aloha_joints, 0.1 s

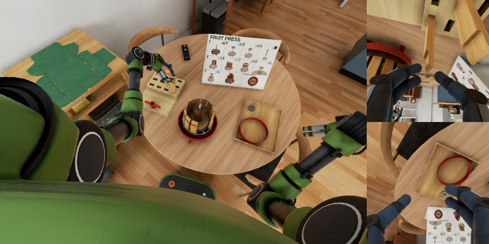R joints 30 7 125 -11 -90 -139, 491 -439 1000, 30 12 -95, -38 93 0, 55, tips 0 -36 145, 12 36 147, -12 35 147. L joints 20 27 71 -133 69 -9, 672 263 901, 2 -66 -75, 100 3 0, 20, tips 0 19 146, 12 -18 147, -12 -18 146. Torso joints 635. Base. Camera 92 18 1619, 41 12 -91, 29 -96 0
[0.348, 0.472, 1.238, -2.318, 1.196, -0.158, 0.16, 0.000, 0.019, 0.146, 0.012, -0.018, 0.147, -0.012, -0.018, 0.146, 0.520, 0.125, 2.185, -0.201, -1.571, -2.434, 0.43, 0.000, -0.036, 0.145, 0.012, 0.036, 0.147, -0.012, 0.035, 0.147, 0.635, 0.000, 0.000, 0.000]

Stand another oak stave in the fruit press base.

[0.349, 0.468, 1.203, -2.307, 1.169, -0.189, 0.16, 0.000, 0.019, 0.146, 0.012, -0.018, 0.147, -0.012, -0.018, 0.146, 0.520, 0.125, 2.185, -0.201, -1.571, -2.434, 0.44, 0.000, -0.037, 0.145, 0.012, 0.036, 0.147, -0.012, 0.035, 0.147, 0.635, 0.000, 0.000, 0.000]
